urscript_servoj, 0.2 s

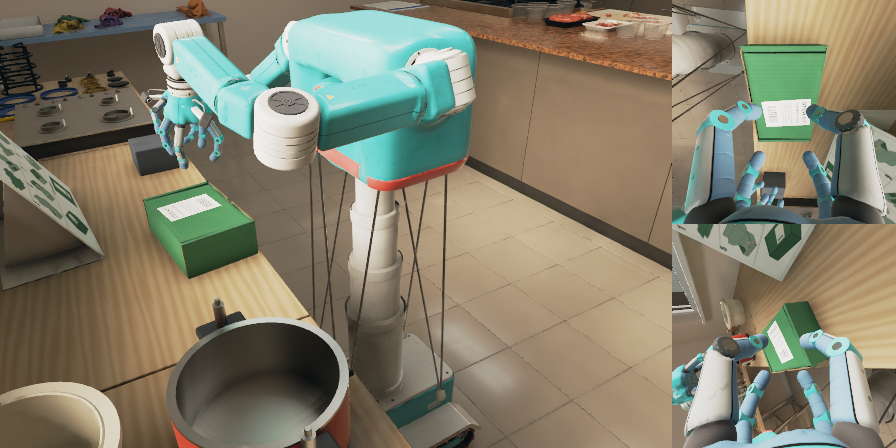R joints 11 53 3 131 81 -70 -148, 409 -251 183, 47 66 -58, -82 8 -57, 50, tips 0 -32 124, 32 0 123, 0 32 124, -32 0 123. L joints 85 26 -54 93 88 -99 -49, 427 4 226, 2 -15 -99, 65 75 -10, 68, tips 0 40 124, 41 0 123, 0 -41 123, -41 0 123. Torso joints 481. Base. Camera 650 982 607, -41 -76 -50, -87 50 -4
servoj([0.1878, 0.9195, 0.0576, 2.2857, 1.4089, -1.2277, -2.5854]) # right
rq_move(154) # right
set_thumb([0.000, -0.032, 0.124]) # right
set_index([0.032, 0.000, 0.123]) # right
set_middle([0.000, 0.032, 0.124]) # right
set_ring([-0.032, 0.000, 0.123]) # right
servoj([1.4755, 0.4535, -0.9369, 1.6242, 1.5277, -1.7362, -0.8475]) # left
rq_move(117) # left
set_thumb([0.000, 0.040, 0.124]) # left
set_index([0.041, 0.000, 0.123]) # left
set_middle([0.000, -0.041, 0.123]) # left
set_ring([-0.041, 0.000, 0.123]) # left
set_torso([0.481])
set_base([0.000, 0.000, 0.0000])

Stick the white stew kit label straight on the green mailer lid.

halt
